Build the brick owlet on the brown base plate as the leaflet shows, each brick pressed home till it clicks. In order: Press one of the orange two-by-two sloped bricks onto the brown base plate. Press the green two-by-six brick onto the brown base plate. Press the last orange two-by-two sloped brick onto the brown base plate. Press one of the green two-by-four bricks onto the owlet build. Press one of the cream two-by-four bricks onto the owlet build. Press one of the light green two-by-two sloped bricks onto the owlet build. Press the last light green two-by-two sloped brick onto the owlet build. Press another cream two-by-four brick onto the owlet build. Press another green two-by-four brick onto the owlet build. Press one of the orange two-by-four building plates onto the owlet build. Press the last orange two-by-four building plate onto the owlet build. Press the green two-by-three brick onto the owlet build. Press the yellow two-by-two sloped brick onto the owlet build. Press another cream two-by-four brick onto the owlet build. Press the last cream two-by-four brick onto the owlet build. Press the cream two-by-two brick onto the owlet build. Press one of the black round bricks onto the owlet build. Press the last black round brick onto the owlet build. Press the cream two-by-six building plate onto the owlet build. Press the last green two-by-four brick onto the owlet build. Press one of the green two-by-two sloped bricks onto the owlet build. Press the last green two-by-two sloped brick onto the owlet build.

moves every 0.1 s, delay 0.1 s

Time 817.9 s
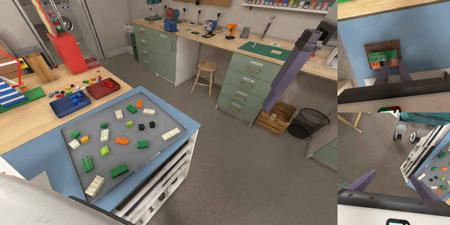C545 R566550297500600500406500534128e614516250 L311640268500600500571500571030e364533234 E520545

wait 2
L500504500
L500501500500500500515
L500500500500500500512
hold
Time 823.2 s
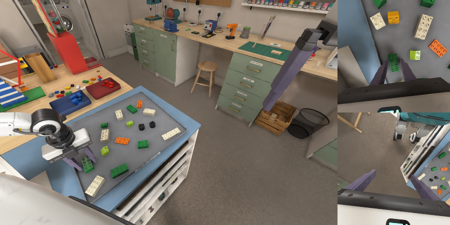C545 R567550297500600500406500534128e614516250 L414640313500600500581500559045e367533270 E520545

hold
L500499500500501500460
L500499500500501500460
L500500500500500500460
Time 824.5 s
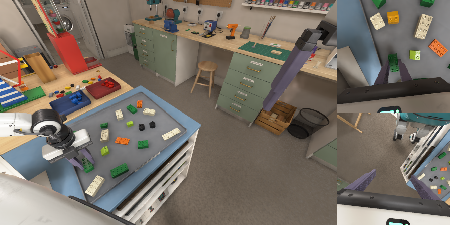C545 R567550297500600500406500534128e614516250 L414640313500600500581500559030e367533270 E520545

L499486501
L493476505500502500500
L485472512499505500500
L472480522499510500500e498496490
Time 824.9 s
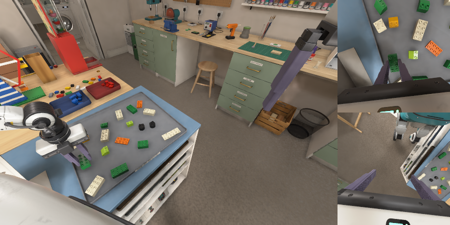C545 R567550297500600500406500534128e614516250 L412633314500600500582500557030e367530267 E520545

L461492531500514500500
L456499534500515500500
L455500531500516500500
L453500517501517500500
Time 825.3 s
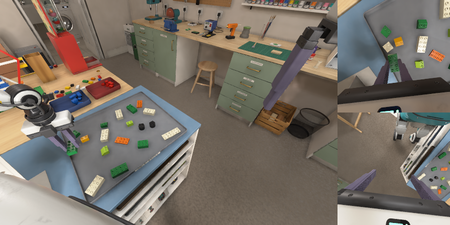C545 R567549297500600500406500534128e614515250 L395629327500600499592500539030e366529266 E520545

L449500501501518501500
L450500484501518501500
L453500472500517500500e498482474
L454500468500516500500e498486472
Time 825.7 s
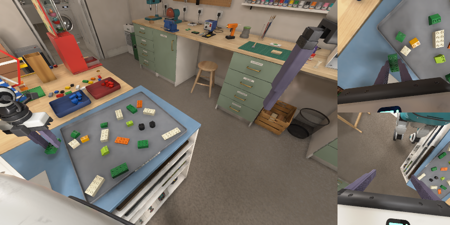C545 R567549297500600500406500534128e614515250 L374629326500600500599500513030e366526262 E520545

L455500468500515501500
L455501468500515501500
L455500467500516500500
L455500467500516500500
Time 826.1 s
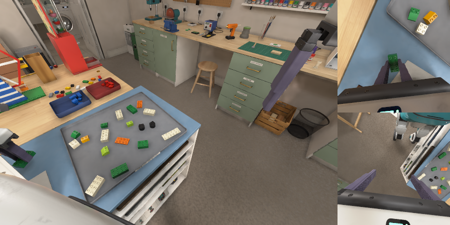C545 R567550297500600500406500534128e614516250 L356629313500600500600500493030e366521251 E520545

L455500468499516501500
L455500468499516501500e499506484
L455500467500516500500
L454500467500516500500
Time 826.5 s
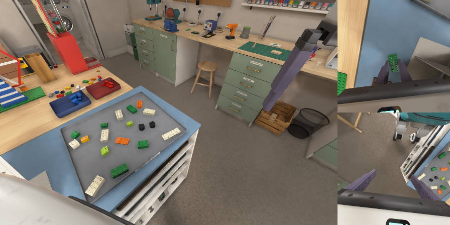C545 R567550297500600500406500534128e614516250 L334629297500600500594500466030e366521243 E520545

L454500467499516501500
L455501468499516501500
L455501469500516501500
L457501470500515501500
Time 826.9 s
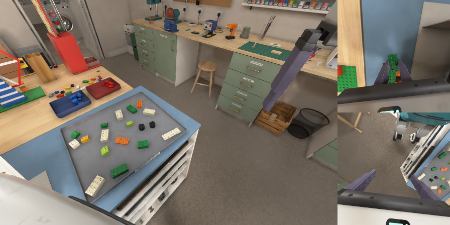C545 R567550297500600500406500534128e614516250 L316630284500600500585500448030e365526240 E520545

L461502472500513501500
L470505479499510500500
L479507486499507501500
L489506493499504501500
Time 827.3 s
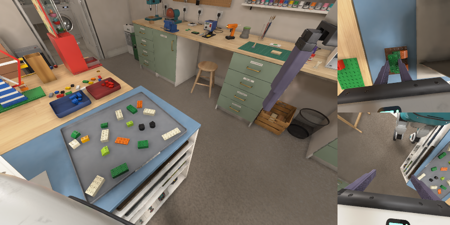C545 R567550297500600500406500534128e614516250 L299631272501600500573500431030e364537244 E520545

L496504497
hold
hold
hold
hold
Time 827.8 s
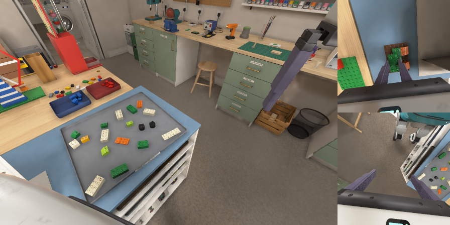C545 R567550297500600500406500534128e614516250 L297633271500600499571500430030e363541246 E520545

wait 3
L500502500501501500500
L500504500
L500505500
L500504501
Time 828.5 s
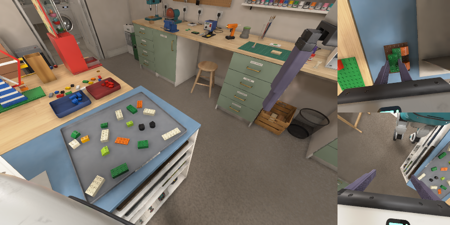C545 R567550297500600500406500534128e614516250 L297634270500600500570500429030e363541246 E520545

L500504501
L500505500
L500508500
L500509500
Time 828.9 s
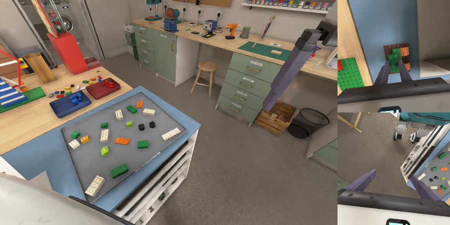C545 R566550297500600500406500534128e614516250 L297635271500600500570500429030e363543247 E520545

L500507500
hold
hold
L500503500
L500501500500500500515
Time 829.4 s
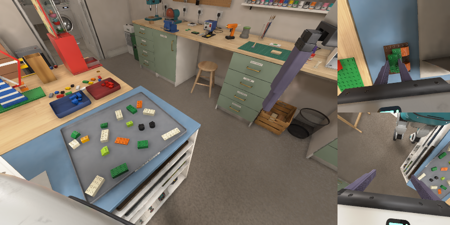C545 R566550297500600500406500534128e614516250 L296635271500600500571500429030e363544247 E520545

L500500500500500500512
hold
hold
hold
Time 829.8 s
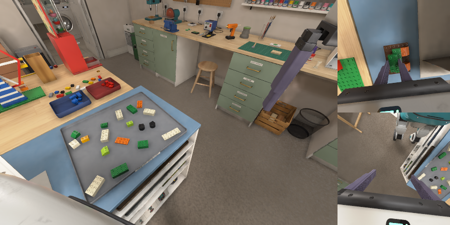C545 R567550297500600500406500534128e614516250 L297635271500600500571500429030e363543246 E520545

hold
L500499500
L500494500
L501487501
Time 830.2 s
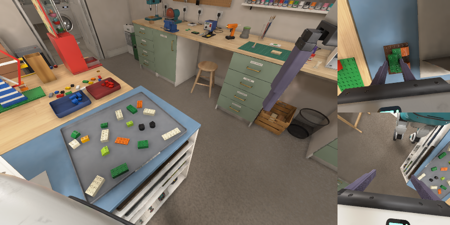C545 R567550297500600500406500534128e614516250 L297635271500600500570500429042e364542246 E520545

L508480506
L518478514500501500500e500473485
L528484524500503500500e502474486
L536494532500503500535e503477492
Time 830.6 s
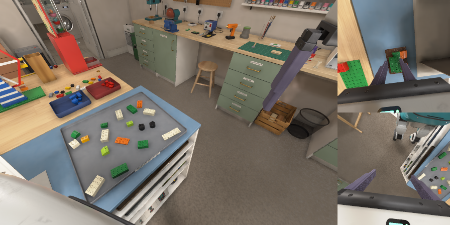C545 R567550297500600500406500534128e614516250 L301627274500600500570500429042e364534242 E520545

L540500535500503499500e503482498
L541502536500503499500e502488502
L541502535500503499500
L541502535501503499500
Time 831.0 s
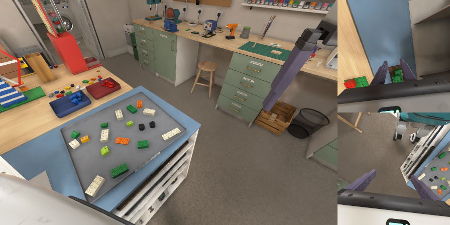C545 R567550297500600500406500534128e614516250 L320626291500600499566500425055e365525241 E520545

L541502535501503500500
L541502535500503500500
L541502535500503499500
L541502535500503499500e499506516
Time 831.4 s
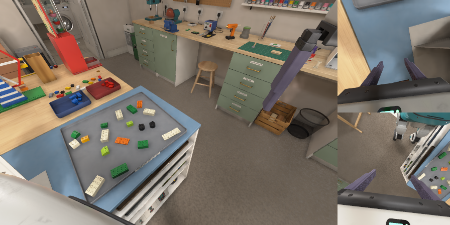C545 R567550297500600500406500534128e614516250 L338627306499600500563500422077e365522246 E520545

L541502535500503499500e499509518
L540502535500503500500e500509521
L540502535500503500500e501510523
L541502535500503499500e501515524
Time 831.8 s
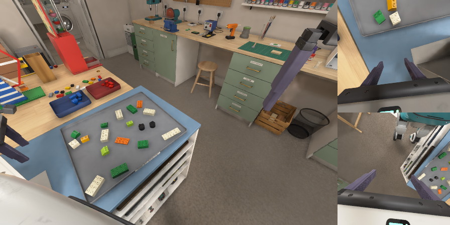C545 R567549297500600500406500534128e614515250 L353628320500600500560500420077e365525254 E520545

L541502535501503499500
L540502536501503500500
L540502535500503500500
L541502535500503500500
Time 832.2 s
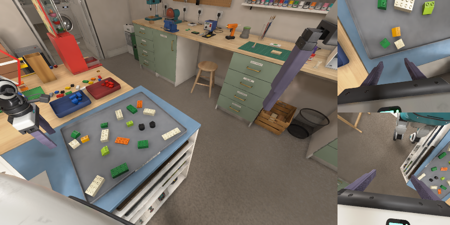C545 R567549297500600500406500534128e614515250 L374629337500600500555500417077e366532266 E520545

L541502535500503500500
L540501535500503500500
L540501535501503500500
L541502535501503500500
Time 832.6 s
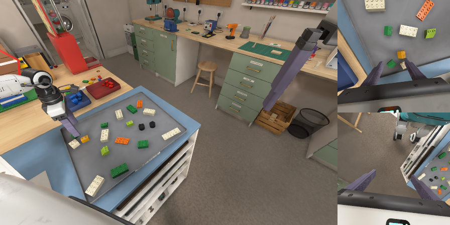C545 R567549297500600500406500534128e614515250 L392629353500600499552499414077e371542281 E520545

L541502535500503500500
L540501536501503500500
L540502535501503500500e532511535
L540502534501503500500
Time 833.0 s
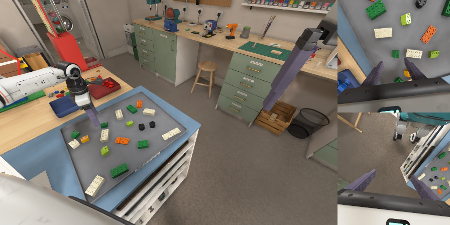C545 R567549297500600500406500534128e614515250 L410630368500600500548499412077e382551296 E520545

L538502533501503500500
L533503529500503501500
L526505522
L518507515501502500500
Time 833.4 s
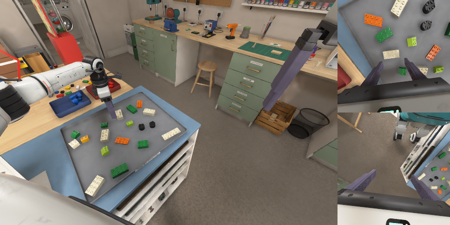C545 R567549297500600500406500534128e614515250 L424631380500600499544499410077e399554310 E520545

L508505508
L502503503
hold
L500501500
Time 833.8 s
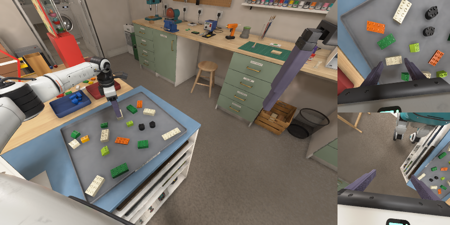C545 R567549297500600500406500534128e614516250 L429633384500600500543500410077e406556314 E520545

hold
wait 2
L500505500
L501511500
L501514500
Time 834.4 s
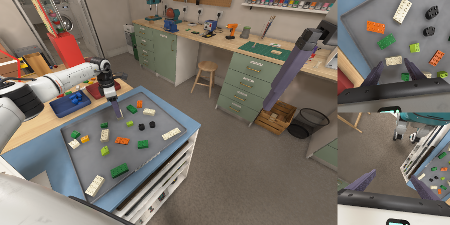C545 R567549297500600500406500534128e614516250 L429634385500600500543500410077e406556314 E520545

L500514500
L500511500
L500506500
L500503500
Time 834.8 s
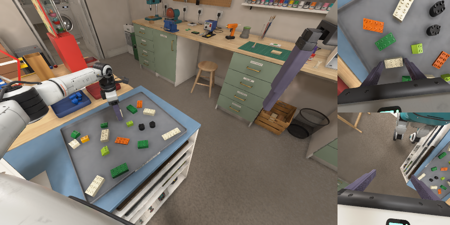C545 R567549297500600500406500534128e614516250 L429639384500600500543500410077e407558314 E520545

L500501500
hold
L500500500500500500460
L500500500500500500460
L500500500500500500460
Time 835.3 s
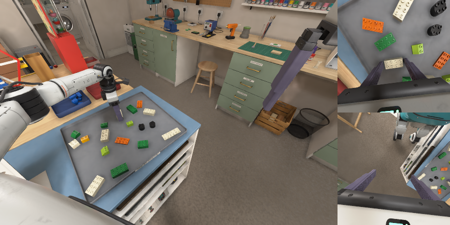C545 R567549297500600500406500534128e614516250 L429641384500600500543500409077e407559314 E520545

L500500500500500500460
L500500500500500500490
L500500500500500500490
L500500500500500500490
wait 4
L500493500
L499486499
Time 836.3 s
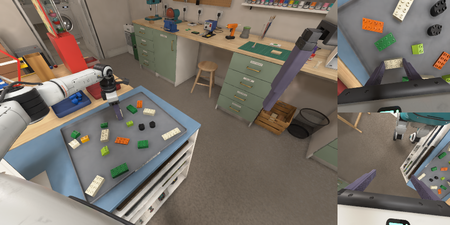C545 R567549297500600500406500534128e614516250 L429641385500600500543500409062e407559314 E520545

L494476495500498500500
L488471488500494500500
L476479477500489500500
L466490468499485499500
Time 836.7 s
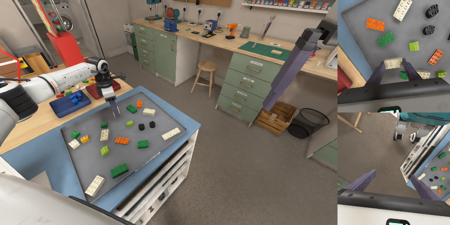C545 R567550297500600500406500534128e614516250 L426631382500600501546501411062e401555311 E520545

L461497463499484499500
L461498462499483500500
L461499462499483500500
L461499463499483499500
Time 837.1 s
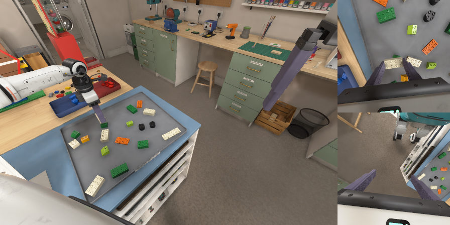C545 R567549297500600500406500534128e614516250 L410628367500600501566501425062e383550297 E520545

L461499463499483499500
L461499463500483500500
L461499463500483500500
L461498462499483500500
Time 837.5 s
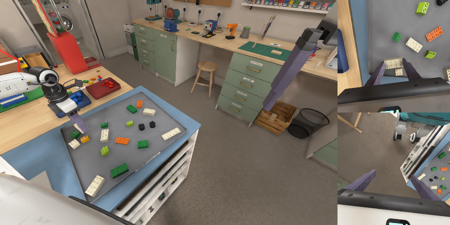C545 R567549297500600500406500534128e614516250 L393628350500600501583500445062e371542280 E520545

L461499462499483500500
L461499463500483500500e492478467
L461499463500483500500e494482466
L461498463499483500500
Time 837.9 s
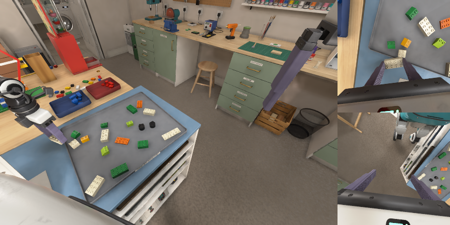C545 R567549297500600500406500534128e614516250 L378627336500600500594500466062e366531265 E520545

L461499463499483500500
L460499463500483500500
L460498463500483500500
L460498463500483500500
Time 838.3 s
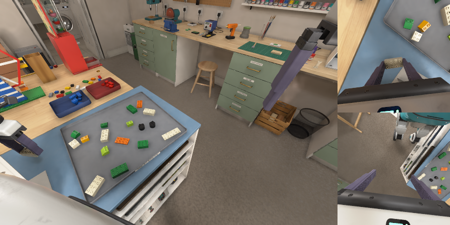C545 R567549297500600500406500534128e614515250 L358627317500600500600500495062e365523252 E520545

L461499463499483500500e502493478
L461499463499483501500e502496479
L461499463500483501500
L461499463500483500500
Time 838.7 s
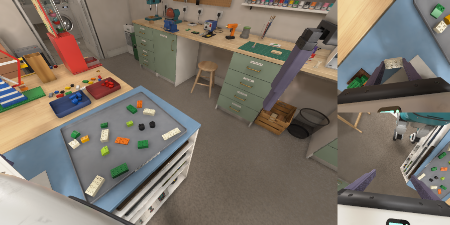C545 R567549297500600500406500534128e614515250 L343626303500600500598500518062e366519242 E520545

L461498463500483500500
L461498463499484501500
L461499463499484501500e499509490
L461499463500483500500
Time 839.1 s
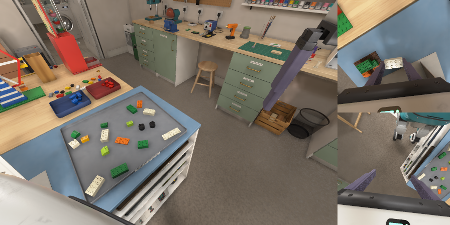C545 R567549297500600500406500534128e614516250 L326625286500600500590500543062e367520236 E520545

L463500465500484500500
L467501469500486501500
L475504477499489501500
L483507485499493501500
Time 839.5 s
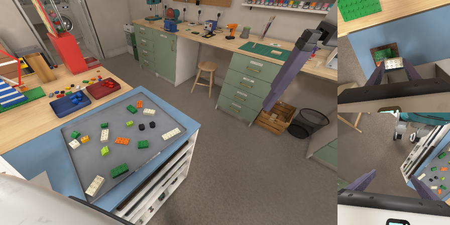C545 R567550297500600500406500534128e614516250 L308626269501600500576499565062e366526234 E520545

L491506493499497501500
L497503497500499501500
L500501499
hold
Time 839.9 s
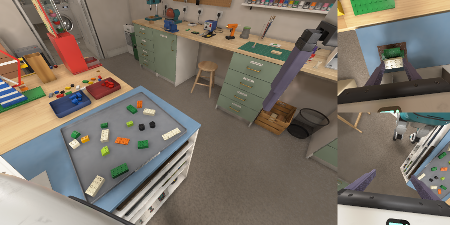C545 R567550297500600500406500534128e614516250 L303628265500600500571500570062e365529235 E520545

hold
hold
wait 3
L500504500
L499507500
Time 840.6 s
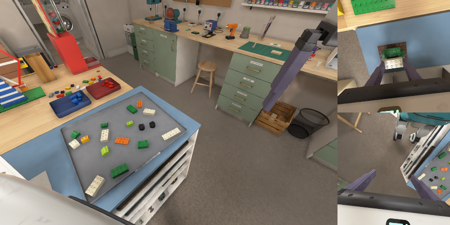C545 R567550297500600500406500534128e614516250 L303628265499600500571500570062e365529235 E520545

L499511501
L500513501
L499510501
L499506501
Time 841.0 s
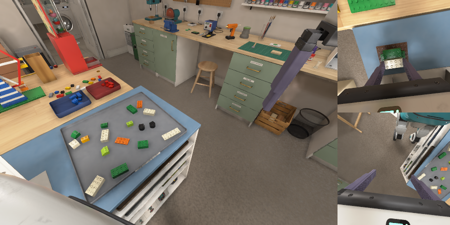C545 R567550297500600500406500534128e614516250 L303633265500600500571500570062e364532236 E520545

L499504501
L500504500
L500505500
L500506500
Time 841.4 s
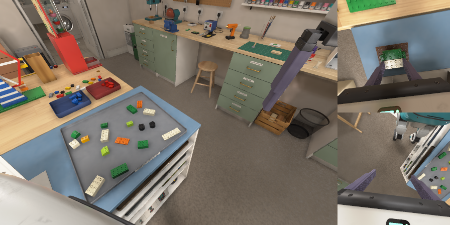C545 R567550297500600500406500534128e614516250 L302635265499600500571500571062e364534237 E520545

L500509500
L500512500
L500510500500500499500
hold
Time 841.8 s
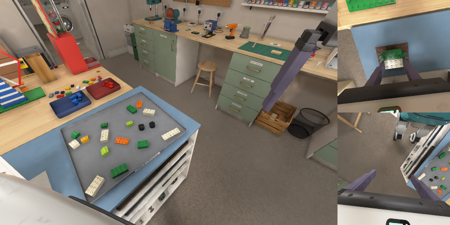C545 R566550297500600500406500534128e614516250 L302636265499600500571500571062e363535238 E520545

hold
L500505500
L500501500500500500515
L500500500500500500512
hold
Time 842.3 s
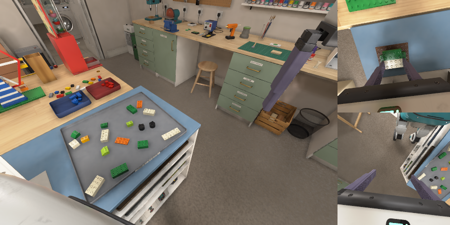C545 R567550297500600500406500534128e614516250 L302635265500600500571500571062e364535238 E520545

hold
hold
hold
L500499500
